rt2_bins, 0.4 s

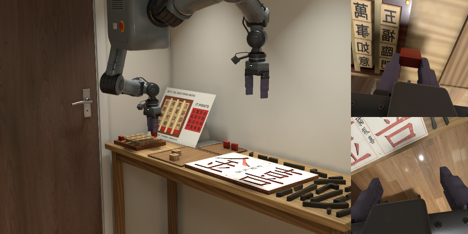R 324 -398 381, 0 0 -100, 0 -100 0, 94. L 207 392 100, 1 -1 -100, 24 -97 1, 32. Base. Camera -797 -2146 692, 40 90 -19, 91 -41 -2

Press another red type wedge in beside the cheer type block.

0 128 128 128 128 128 128 0 74 180 128 128 129 130 254 128 128 128
